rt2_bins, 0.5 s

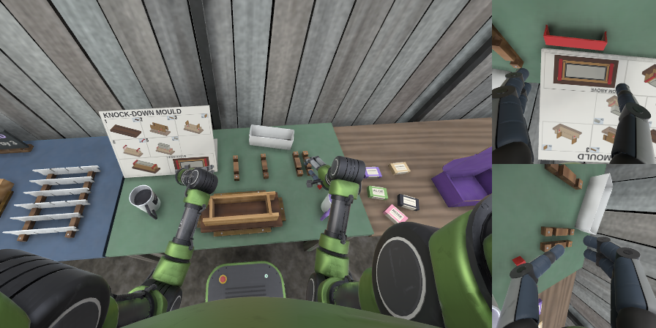R 496 -292 985, 74 20 -64, 59 27 76, 28, tips 0 -23 146, 12 22 146, -12 22 146. L 542 186 937, 63 0 -77, -1 100 0, 126, tips 0 75 146, 12 -74 146, -12 -74 146. Base. Camera 100 -5 1704, 51 -3 -86, -7 -100 0

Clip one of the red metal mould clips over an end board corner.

0 128 128 128 128 128 128 197 128 128 128 128 128 128 128 128 128 127 127 95 128 125 128 0 128 128 128 128 128 128 128 128 128 128 128 128
